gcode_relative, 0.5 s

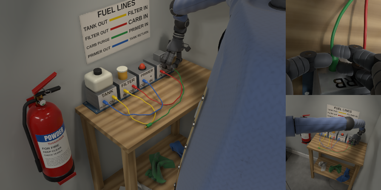R 527 -994 46, 13 26 -96, 32 90 28, 2, tips 0 -14 158, 15 6 162, -15 15 162. Base. Camera 63 424 919, 34 -75 -57, -92 -39 -4

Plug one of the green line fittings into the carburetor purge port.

G91 G1 X-6.5 Y2.7 Z-1.8 A0.0 B0.0 C0.0 S0.0
M100 (base) 0.2 -0.2 0.1
